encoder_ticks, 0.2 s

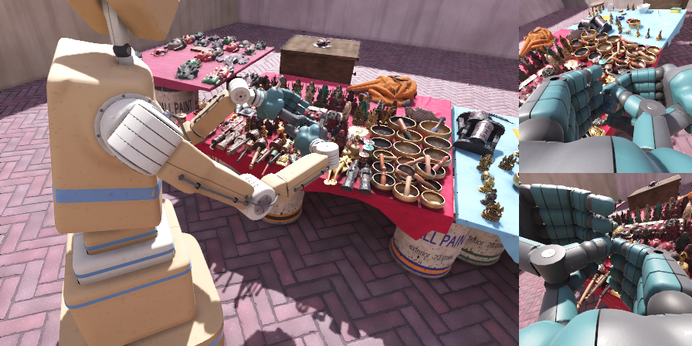R joints 56 -3 56 80 -65 31, 699 190 635, 15 98 -14, 92 -19 -35, 21, tips 0 -27 181, 43 20 184, 14 20 184, -14 20 184, -43 20 184. L joints 29 16 121 11 -69 89, 708 208 690, 90 -14 -42, -22 -97 -14, 14, tips 0 24 179, 43 -16 183, 14 -16 183, -14 -16 183, -43 -16 183. Torso joints 183. Camera 80 -767 1207, 35 74 -57, 91 -41 4
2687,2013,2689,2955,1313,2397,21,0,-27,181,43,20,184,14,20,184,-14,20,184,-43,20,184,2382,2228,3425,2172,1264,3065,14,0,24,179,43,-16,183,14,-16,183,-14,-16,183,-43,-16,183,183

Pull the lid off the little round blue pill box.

2687,2013,2688,2956,1313,2397,18,0,-29,180,43,15,184,14,15,184,-14,15,184,-43,15,184,2381,2229,3426,2172,1263,3065,0,0,17,177,43,-13,182,14,-13,182,-14,-13,182,-43,-13,182,183
